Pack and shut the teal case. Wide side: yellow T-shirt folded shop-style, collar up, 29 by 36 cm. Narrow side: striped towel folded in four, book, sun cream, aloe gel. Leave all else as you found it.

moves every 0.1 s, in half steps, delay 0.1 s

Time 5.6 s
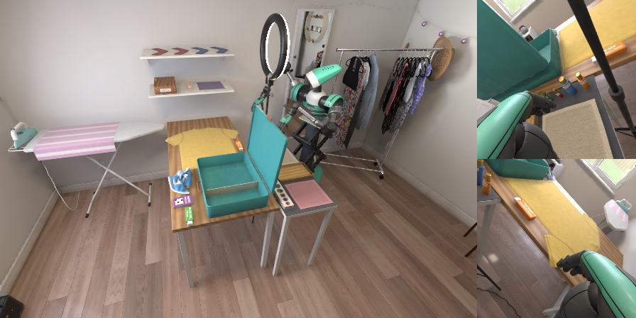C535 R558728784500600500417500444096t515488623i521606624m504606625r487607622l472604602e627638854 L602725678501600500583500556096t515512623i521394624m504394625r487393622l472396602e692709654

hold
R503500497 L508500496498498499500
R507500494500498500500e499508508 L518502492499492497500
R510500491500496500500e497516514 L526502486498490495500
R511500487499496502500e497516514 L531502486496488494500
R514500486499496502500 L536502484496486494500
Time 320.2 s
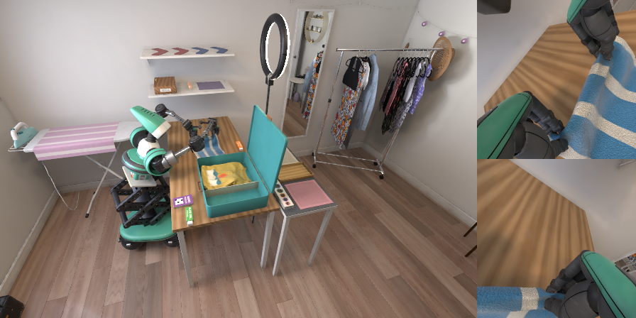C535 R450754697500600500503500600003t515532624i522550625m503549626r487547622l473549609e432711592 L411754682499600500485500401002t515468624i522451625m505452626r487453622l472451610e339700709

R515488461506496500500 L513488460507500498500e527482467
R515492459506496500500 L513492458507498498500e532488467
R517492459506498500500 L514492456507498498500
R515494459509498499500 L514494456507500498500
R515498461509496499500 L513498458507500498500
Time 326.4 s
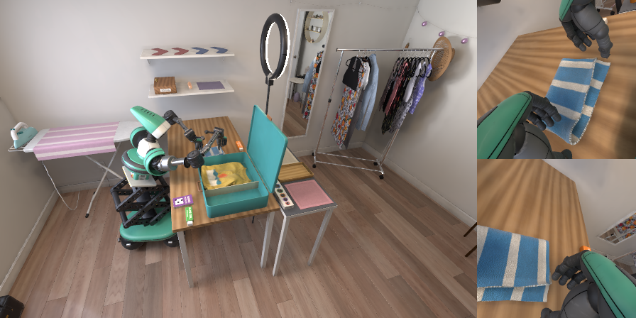C535 R469750643499600493514507599044t515517624i521576625m504577625r487577622l472578609e437713546 L427750630497600493469493405044t515483625i521424625m504424625r488423621l473422609e367700675

L498496499
hold
hold
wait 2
R499498502 L499500502
R495498507 L499500504 B500500498
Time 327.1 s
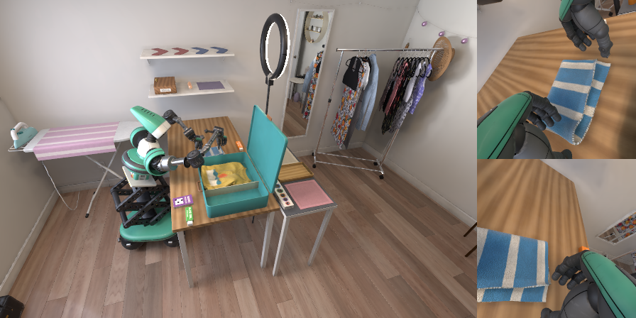C535 R469749643498600493515507599044t515517624i521576625m504577625r487577622l472578609e437712546 L427749630497600493468493406044t515483625i521424625m504424625r488423621l473422609e366699676

R493498512500498500500 L495498509500498500500 B501500495
R490500515500496500500 L491498512500496500500 B501499492
R488500521500496500500 L490500515500496500500 B501499490
R486498525501496498500 L489500517500496500500 B502499488
R484498530501494498500 L488498521500494500500 B502499486
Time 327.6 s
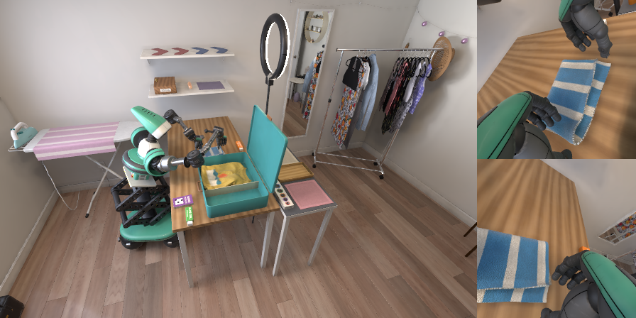C535 R469749644498600493515507599044t515517624i521576625m504577625r487577622l472578609e437712546 L427749630497600493468493406044t515483625i521424625m504424625r488423621l473422609e368699677

R482500536500492500500 L486500527500492500500 B502499484
R480500537500492500500 L483500528502492501500 B503498482
R478498541500492500500 L481498529502492501500e485494524 B503498480
R478498543500492500500 L482500532500492500500e481492527 B503498479
R474498546502492501500e501488537 L479498533500492500500 B503498478
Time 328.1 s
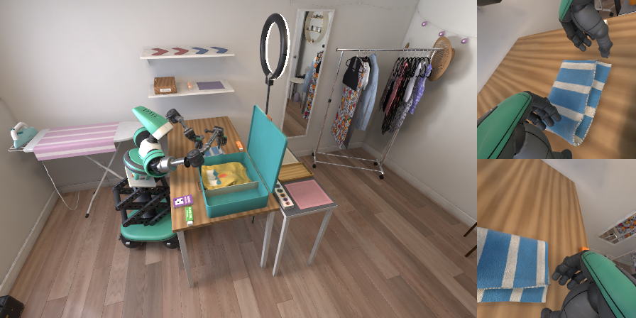C535 R469749644499600493514508599044t515517624i521576625m504577625r487577622l472578609e437711546 L427749630497600493468493405044t515483625i521424625m504424625r488423621l473422609e372699679

R473498550502492501500 L479498535500492500500 B503498478
R474498548500492500500 L479500535500490500500 B503498477
R474500548500490500500 L478500537500490500500 B503498477
R476500549500490500500 L478498537500490500500 B503498477
R474500548500492500500 L479500535501490503500 B503498477
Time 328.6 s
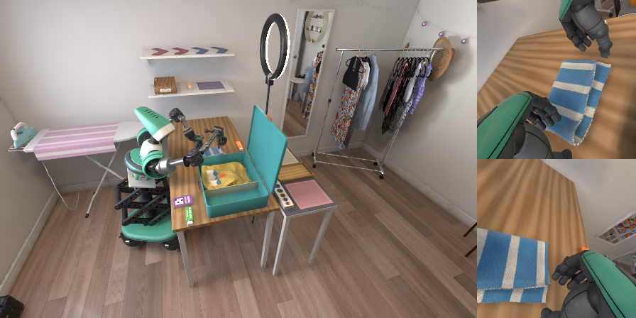C535 R469749644499600493514507599044t515517624i521576625m504577625r487577622l472578609e436709546 L427749630498600493468493406044t515483625i521424625m504424625r488423621l473422609e377698683

R474498546500492500500 L479500533501492503500 B503498478
R475498544500492500500e498492535 L482500532500492500500 B503499479
R478500543500492500500 L482498532500492500500 B503499480
R479500539501492498500 L483498530500492500500 B503498481
R480500535503492499500 L484498526500494500500 B502498483
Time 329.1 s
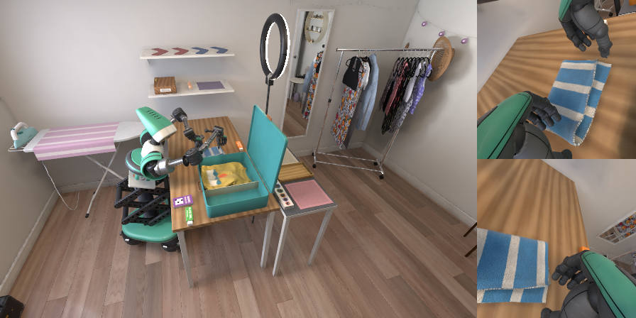C535 R469749644499600492515508599044t515517624i521576625m504577625r487577622l472578609e435709547 L427749631498600493468493406044t515483625i521424625m504424625r488423621l473422609e383698686

R484498530502494501500 L486500520502494501500 B502499485
R486498527500496500500 L487498519500494500500 B502499487
R486498525500496500500 L489500517500496500500 B502499489
R489500517500496500500 L493500514500496500500 B501499491
R494500511 L495500509 B501500494
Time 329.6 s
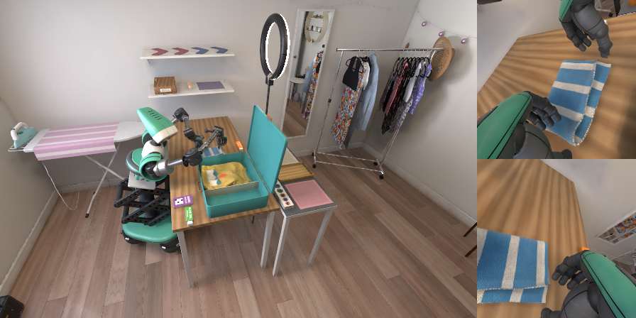C535 R469749644499600493515507599044t515517624i521576625m504577625r487577622l472578609e434709547 L427749630498600493468493406044t515483625i521424625m504424625r488423621l473422609e386699687

R495498507 L496498505 B500500496
hold
hold
hold
hold
R506492496 L494498521500506500500t500503500i500496500m500496500r500496500l500496500e480492518
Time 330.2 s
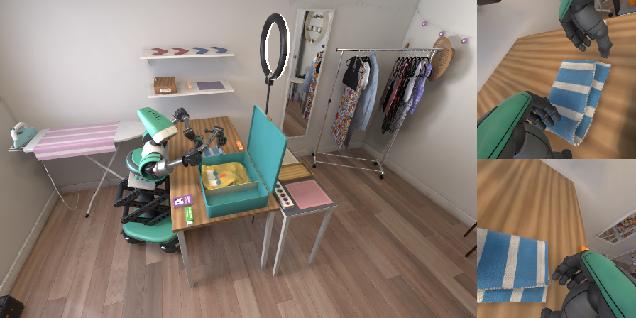C535 R469749644499600493515507599044t515517624i521576625m504577625r487577622l472578609e433709547 L427749630498600493468493406044t515483625i521424625m504424625r488423621l473422609e387699687

R512482492 L486496544503514499500t500509500i500491500m500490500r500491500l500490500e464492540
R515474488500502500500 L480494561503520497500t500512500i500489500m500488500r500489500l500489500e454506560
R516472485503504499500 L477494573505522498500t500509500i500492500r500492500e444514569
R517474478503506499500 L480496571504524500500e439516567
R515474476500506500500 L483494564505526498500
